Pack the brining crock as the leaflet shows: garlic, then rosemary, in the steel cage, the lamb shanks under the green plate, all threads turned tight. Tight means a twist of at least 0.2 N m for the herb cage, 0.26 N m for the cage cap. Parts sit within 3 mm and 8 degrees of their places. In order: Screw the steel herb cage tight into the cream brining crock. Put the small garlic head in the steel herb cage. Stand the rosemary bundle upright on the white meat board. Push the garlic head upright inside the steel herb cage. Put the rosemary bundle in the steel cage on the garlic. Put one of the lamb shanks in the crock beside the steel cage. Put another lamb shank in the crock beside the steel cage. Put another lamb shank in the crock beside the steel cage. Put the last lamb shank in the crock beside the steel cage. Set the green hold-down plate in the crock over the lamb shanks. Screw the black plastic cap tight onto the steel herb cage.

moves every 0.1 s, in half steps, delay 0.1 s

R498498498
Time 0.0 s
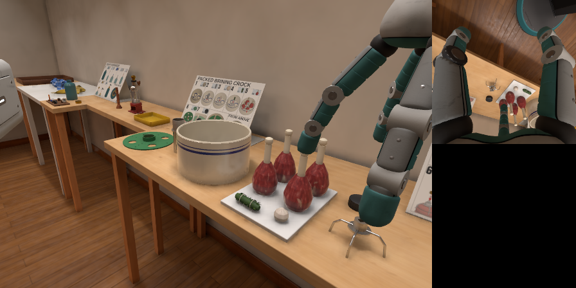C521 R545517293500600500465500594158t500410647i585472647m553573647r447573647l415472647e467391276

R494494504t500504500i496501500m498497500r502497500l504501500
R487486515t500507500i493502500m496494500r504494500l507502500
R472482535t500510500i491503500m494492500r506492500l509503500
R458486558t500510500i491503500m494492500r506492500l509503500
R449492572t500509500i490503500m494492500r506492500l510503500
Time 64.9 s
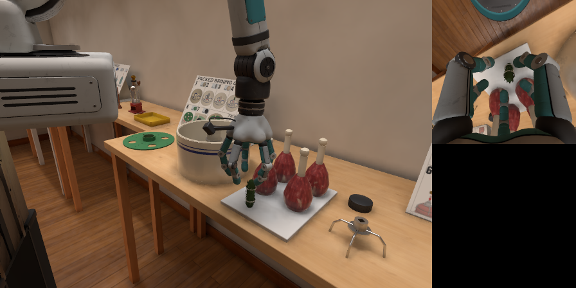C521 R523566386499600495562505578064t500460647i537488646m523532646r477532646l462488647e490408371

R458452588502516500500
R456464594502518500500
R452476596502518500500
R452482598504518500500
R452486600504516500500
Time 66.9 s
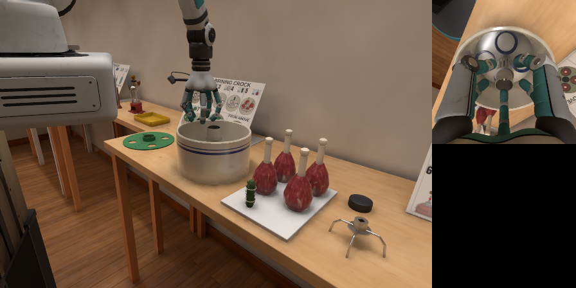C521 R492551453500600500589500546055t500471649i537489649m522531649r478531649l463489650e464408396

Rt500547482i490506505m493491505r508492505l508507504
Ri492505501
Rm497496500l505502500
Rt500505496i496502500m497497500r503496500l504502500
Ri496501500r502498500
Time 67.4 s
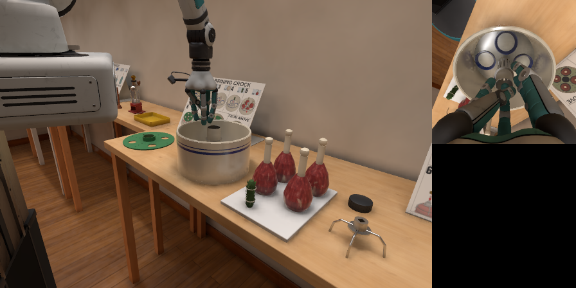C521 R492551453500600500589500546037t500524631i528496655m516523655r486524655l472497655e464408396

Rt500489508m505506500
Rt500489508m505506500
Rt500490507m505506500
Rt500488506m505506500
Rt500488506m505506499
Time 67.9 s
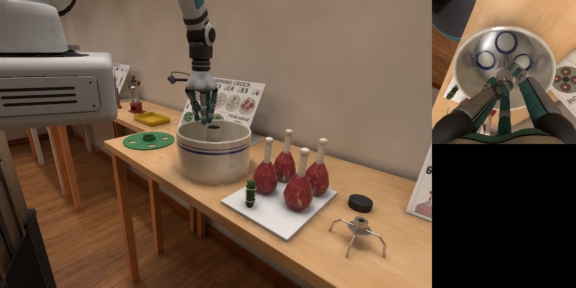C521 R492551453500600500589500546033t500514639i524497655m519528656r487522656l474498655e464408396

Rt500487506m505506499
Rt500486505m505506499
Rt500486505m505506499
Rt500486504m504506498
Rt500486503m504506498
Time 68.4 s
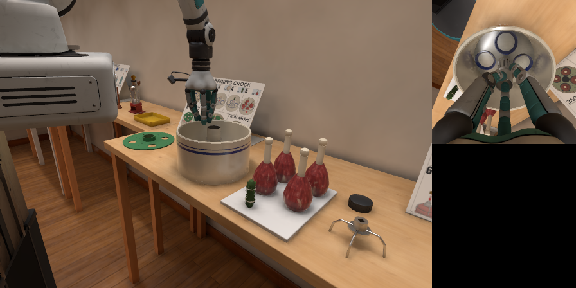C521 R492551453500600500589500546036t500492648i524497655m526536654r487522656l474498655e464408396

Rt500486503m504506498
Rt500486502m504506498
Rt500486501m504506497
R506498496502496502500t500486501m504506497
R518498493504486506500t500486500m504506497
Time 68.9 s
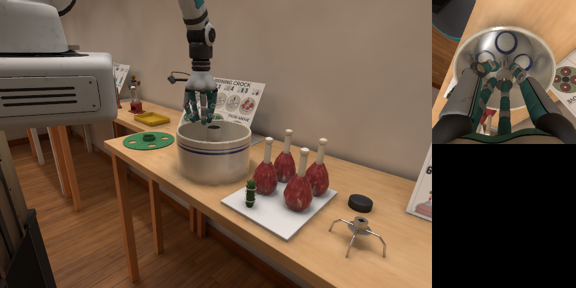C521 R492551453500600500588500547057t500471651i524497655m532544650r487522656l474498655e464408396

R528500491506478510500t500486499m505506497
R534500489507474512500t500486499m505506497
R535500486507472512500t500487498
R535500486507472512500t500487497m502503499
R534502489507472514500t500487497
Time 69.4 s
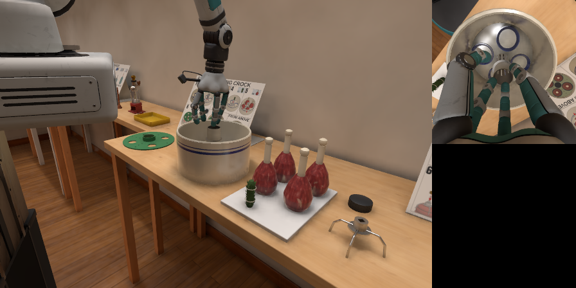C521 R500551451490599504576505565078t500449650i524497655m538552646r487522656l474498655e470409394

R534502489505472514500t500490497
R534500489505474512500t500496497
R530500489503478512500t500501498
R520500491502484508500t500500499
R510498496500492504500t500496501
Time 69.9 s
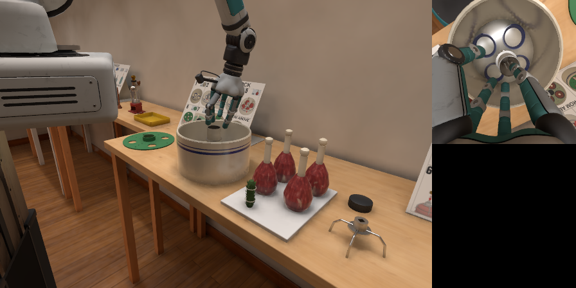C521 R508552449477597504558511581085t500440645i524497655m538552646r487522656l474498655e479414394

Rt500495501
R498498496500500500500
hold
hold
R500512498
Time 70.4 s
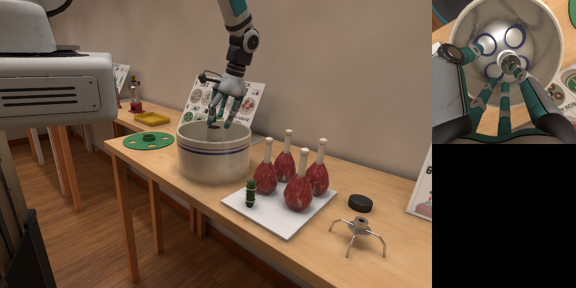C521 R509552449476597504556511582088t500435646i524497655m538552646r487522656l474498655e480415394

R502528498
R502538498500500498500
R504540498
R502540496
R500542496
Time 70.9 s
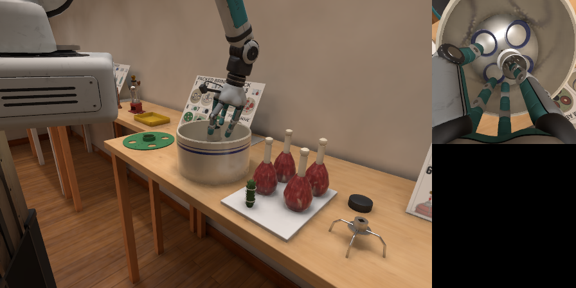C521 R510560449477597503556511582088t500435646i524497655m538552646r487522656l474498655e482420397

R502542496
R502542498500500498500
R504540498
R504536496
R504524496
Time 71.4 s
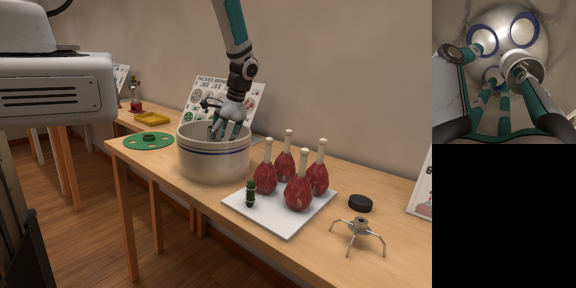C521 R511571449477597503556511582088t500435646i524497655m538552646r487522656l474498655e486428401

R502516498502500498500
R502512498
R500510496
R500504496
hold
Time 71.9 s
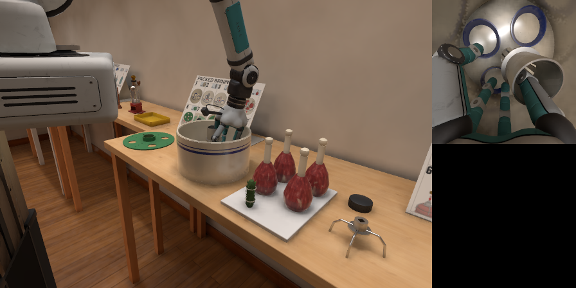C521 R512577449478597504556510582088t500435646i524497655m538552646r487522656l474498655e488431402

hold
hold
R500502498
R500506498
hold
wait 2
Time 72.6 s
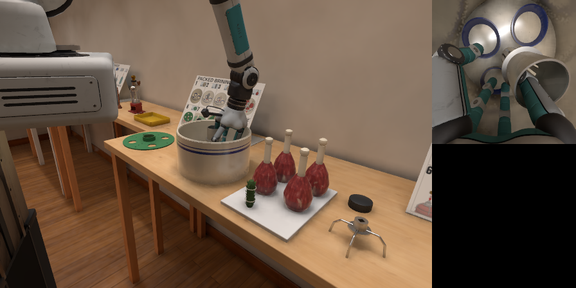C521 R512578449478597504556510582088t500435646i524497655m538552646r487522656l474498655e488432402

R498500498
hold
R498500496
hold
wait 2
R496500498500500502500
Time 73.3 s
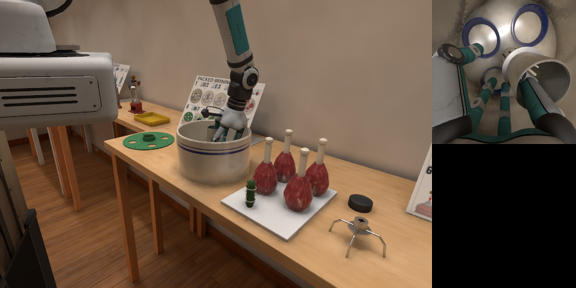C521 R512578449478597504556510582088t500435646i523497655m538552646r487522656l474498655e488432402

R494500498500500504500
R496500498500500504500
hold
hold
R494498498500500502500
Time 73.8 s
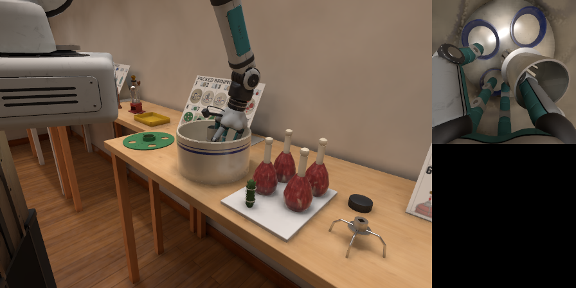C521 R511578449476597504556511582088t500435646i521498654m538552646r487522656l474498655e489433402

R492498498502500504500
R494500498502500504500
hold
hold
R496498496500500502500
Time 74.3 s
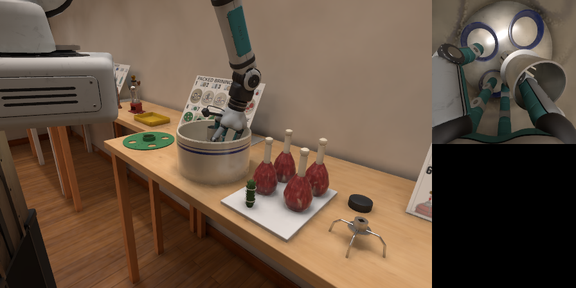C521 R510578449473596505556512582088t500435646i520498654m538552646r487522656l474498655e489433402

R494498496500500504500
hold
hold
hold
R500482498
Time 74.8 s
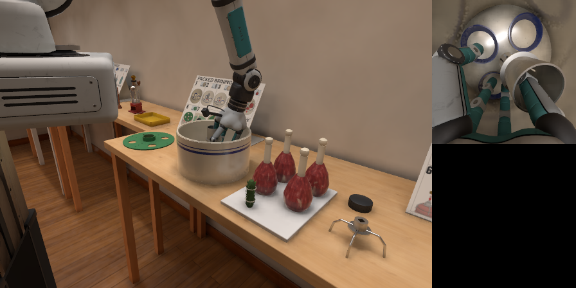C521 R510578449471596505556513582088t500435646i523497655m538552646r487522656l474498655e489434402

R500464498
R498448498500500498500
R498438498500500496500
R498432498500500496500
R498432498500500496500
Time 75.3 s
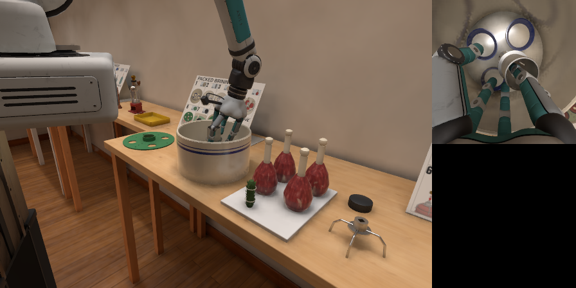C521 R510568449473596505556512582088t500435646i524497655m538552646r487522656l474498655e486426399

R498434498498500496500
R498438502498500496500
R507452514
R517470527
R521486533
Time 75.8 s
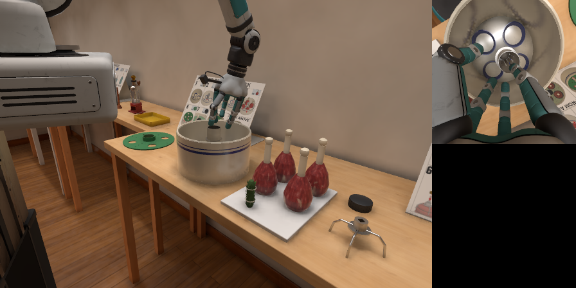C521 R510552450477597504557510582088t500435646i524497655m538552646r487522656l474498655e481416395

R519496527
R511498514
R502498502
R498496498
hold
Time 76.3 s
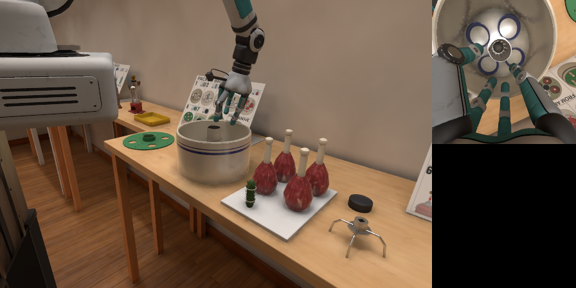C521 R514551456476597503556511582088t500435646i524497655m538552646r487522656l474498655e482419397

hold
hold
R493498488502514498500
R487498479502530498500
R481496475502538500500
R483496475502538500500
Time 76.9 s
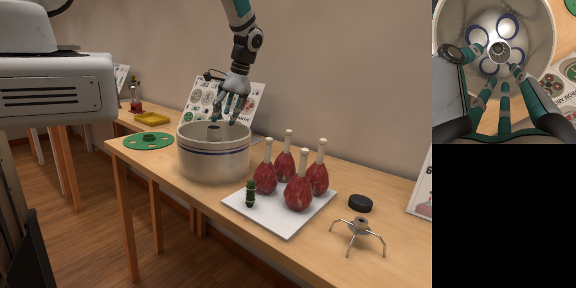C521 R513551455478597507565510575088t500435646i524497655m538552646r487522656l474498655e481417395

R483496475500538498500
R483498477500538498500
R481498477500538498500
R483498475500538498500
R483498477502538498500
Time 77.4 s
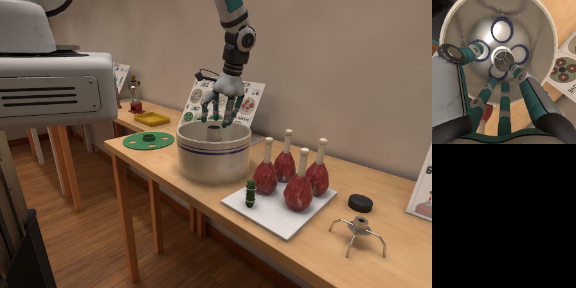C521 R509551449483597514587509548088t500435646i524497655m538552646r487522656l474498655e478411390

R483502479502538498500
R485510481500538498500
R489518486500536498500
R496528492500526500500
R498540494500516500500
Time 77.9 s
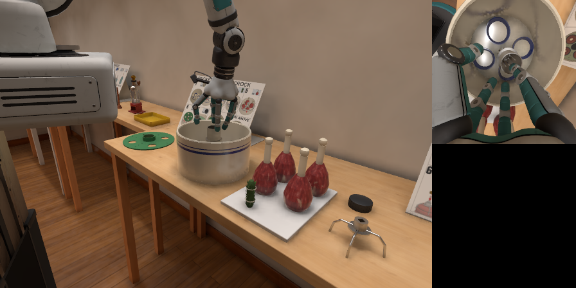C521 R505553445491598520599507514088t500435646i524497655m538552646r487522656l474498655e475407388

R500550498
R500558498
R502562498
R502560496
R502550496
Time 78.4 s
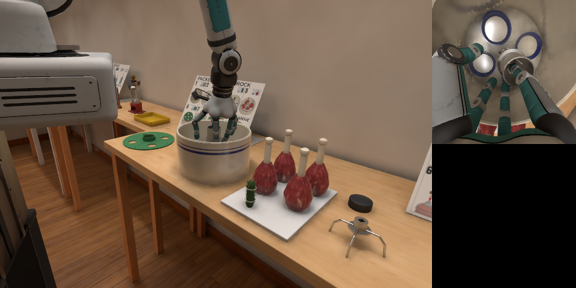C521 R505567445492598520599507507088t500435646i524497655m538552646r487522656l474498655e480416395

R500540496
R500528498
R500518498
hold
hold
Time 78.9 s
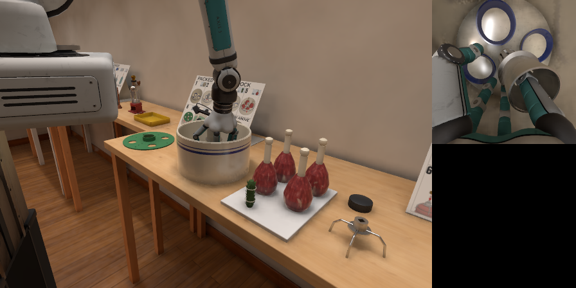C521 R506577445492598520599507508088t500435646i524497655m538552646r487522656l474498655e484424399

hold
R500502500504500496500
R502502502508500494500
R502502500508496494500
R504502500506492494500
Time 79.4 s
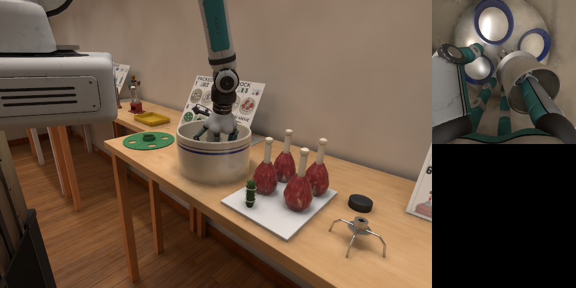C521 R506578445494597523600504508088t500435646i525496655m538552646r487522656l474498655e484423399

R504500502504484496500
R504500502504476498500
R504500504502470500500
R504500504502468500500
R504500504502466502500
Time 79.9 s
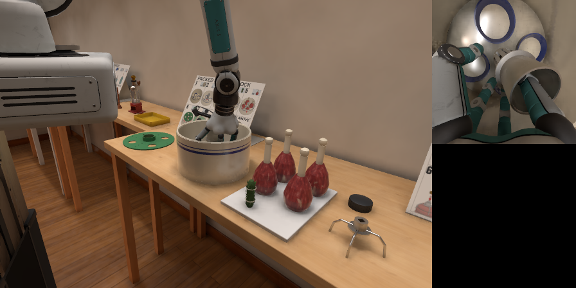C521 R508578446493596526598501522088t500435646i525497655m538552646r487522656l474498655e486425398

R504500504502464502500
R504500506500464500500
R502498506500466500500
R502498506502468502500
R502498504502472502500
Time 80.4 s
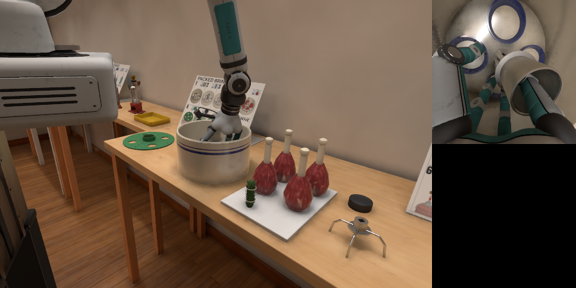C521 R509578449483596523584501554088t500435646i524497655m538552646r487522656l474498655e488428399

R502498502500476500500
R500498502500480498500
R500498502500488500500
hold
R500498498
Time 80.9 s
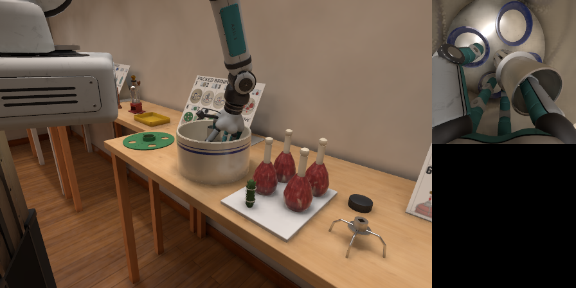C521 R509578450478596520571502570088t500435646i524497655m538552646r487522656l474498655e489430400

R498498496
R498496496
R500488498500494498500
R500480500500486498500
R502474500498476500500
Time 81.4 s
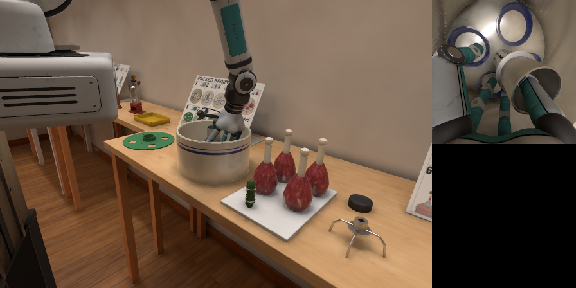C521 R510578450478596519570502572088t500435646i524497655m538552646r487522656l474498655e489429399

R502476500498468500500
R502478500498464500500
R500478500498464500500
R500476502498464500500
R500476504498464500500
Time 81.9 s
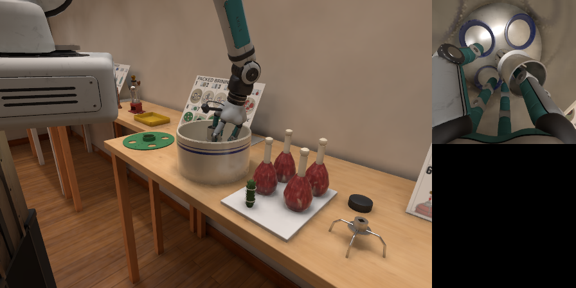C521 R510572450474596511547503588088t500435646i524497655m538552646r487522656l474498655e488428399

R498476504498464498500
R498476504498464498500
R498476506498464498500
R498476508498464498500
R496476506498464498500
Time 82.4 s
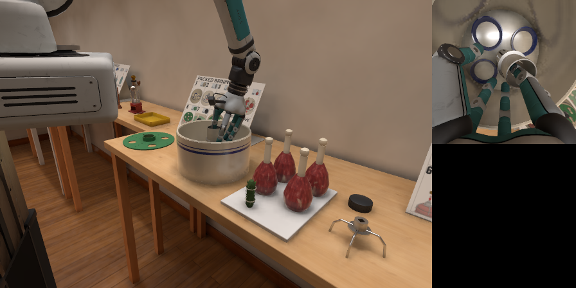C521 R510566452473596501518504598088t500435646i524497655m538552646r487522656l474498655e485427401

R496476506498464500500
R496476506498464500500
R496476508498464498500
R494476506498464498500
R492476506498464498500
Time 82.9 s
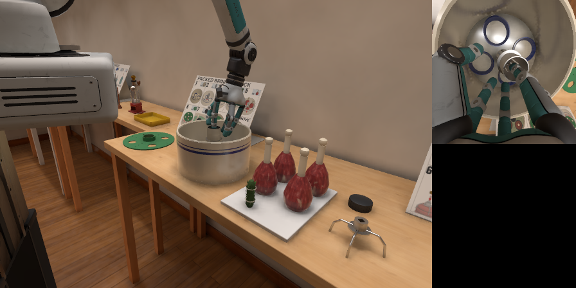C521 R510560454476597489481506598088t500435646i524497655m538552646r487522656l474498655e482426403

R492476504500464498500
R492476504500464498500
R492476504500464498500
R490476506498464496500
R482480507500464496500
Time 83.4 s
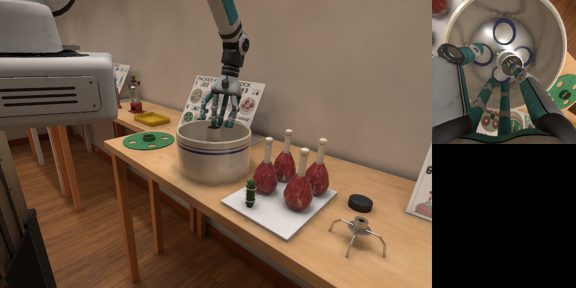C521 R508554456483597482450507586088t500435646i524497655m538552646r487522656l474498655e478424404

R476484509500464498500
R472490509500464498500
R472494511500466498500
R470498511500466498500
R470498509500464498500
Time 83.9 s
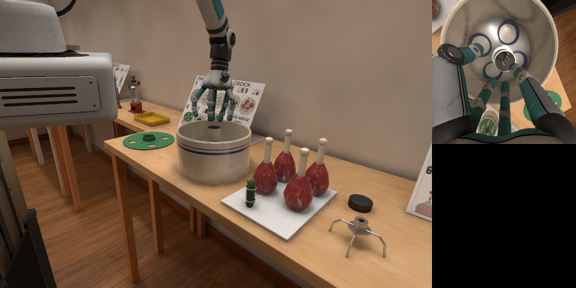C521 R503551459492597477426509567088t500435646i524497655m538552646r487522656l474498655e471422406

R470498507500464498500
R474498507500468498500
R484498503500482498500
hold
R498498496502500500500
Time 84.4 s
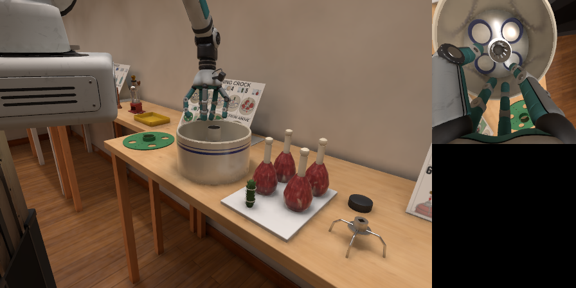C521 R496551462501597476409511541088t500435646i524497655m538552646r487522656l474498655e466421408

hold
hold
R500496498500500500500
hold
R504498496500494496500
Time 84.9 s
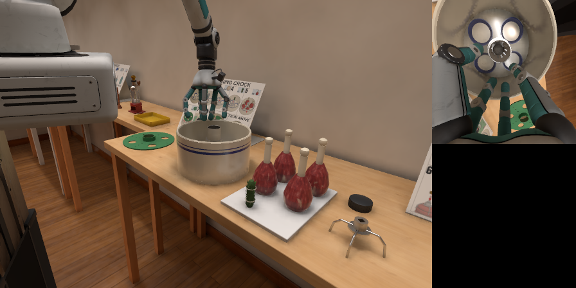C521 R496551462501597476409511541088t500435646i524497655m538552646r487522656l474498655e466420408

R510500494498484490500
R516500491497476484500
R517502487497474480500
R515508487499472480500
R512516489499474480500
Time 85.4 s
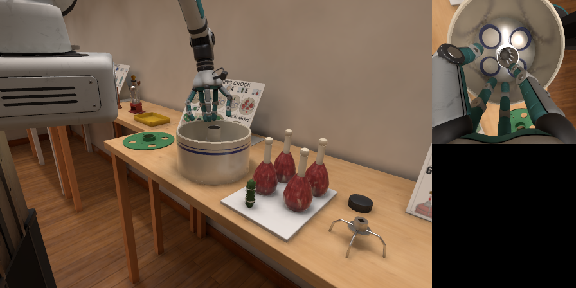C521 R500551461512596475406519529088t500435646i524497655m538552646r487522656l474498655e464420408

R506530492499480484500
R502544496
R504552498
R506554498
R508556498
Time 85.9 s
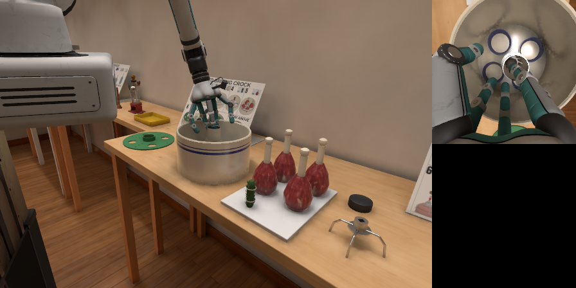C521 R502559459528593478406531513088t500435646i524497655m538552646r487522656l474498655e463424412

R508556500
R508548500
R506536498
R504524498
R502516498
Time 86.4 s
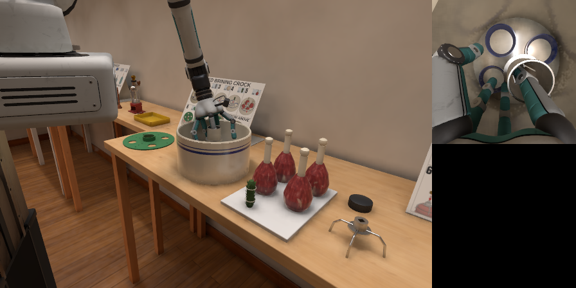C521 R505575460528593478406531513088t500435646i524497655m538552646r487522656l474498655e466434417

R500508498
hold
hold
hold
R498500498
R498504498
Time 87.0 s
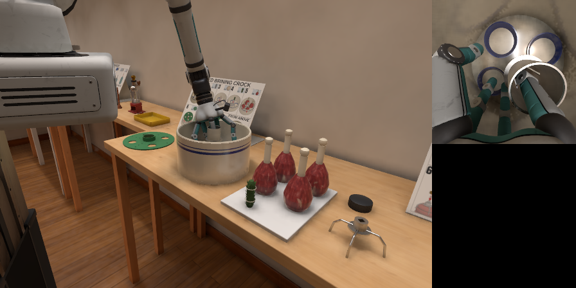C521 R505577460528594478406531513088t500435646i524497655m538552646r487522656l474498655e466436417

hold
hold
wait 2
R500500498
hold
hold
